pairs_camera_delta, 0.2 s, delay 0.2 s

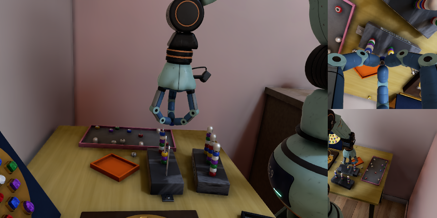R 19 35 592, -10 95 31, 5 32 -95, 9, tips 0 -13 133, 11 6 133, -10 7 133. Base. Camera 1150, 9 -95 -29

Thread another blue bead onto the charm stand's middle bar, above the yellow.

position x=-6 y=+1 z=-19 rotation rx=-2.4 ry=+16.2 rz=+4.7 grip=-9 thumb thumb_x=+0 thumb_y=+1 thumb_z=-1 index index_x=-3 index_y=-1 index_z=-2 middle middle_x=+1 middle_y=-2 middle_z=-1 | base forward=+0 left=+0 turn_left=+0.0
